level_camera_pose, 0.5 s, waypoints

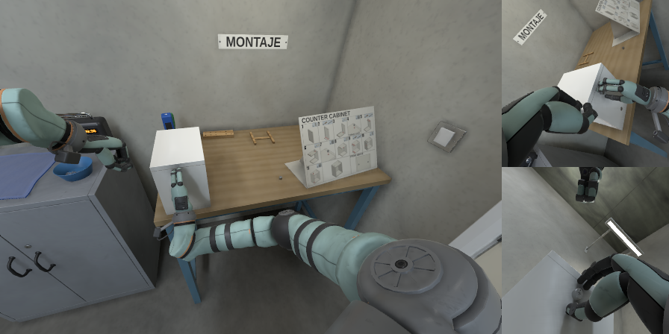R -214 402 462, -29 -3 96, 11 -99 0, 31, tips 13 15 105, 20 58 106, 5 58 105. L -297 302 359, 1 100 2, -36 2 -93, 0, tips 29 -54 86, 18 -35 53, 4 -34 54. Base. Head -35 35. Camera 583, 2 61 79, 100 -3 0
R446600365471497596511401500031t500500500i500500500m500500500 L426576340501600502464502407000t500500500i500500500m500500500 B500500500 E500500

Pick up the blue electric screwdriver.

R449600357471497596511401500026t499505500i501501500 L426576340501600501464502407000t500500499i500500501m501500499 B499500501
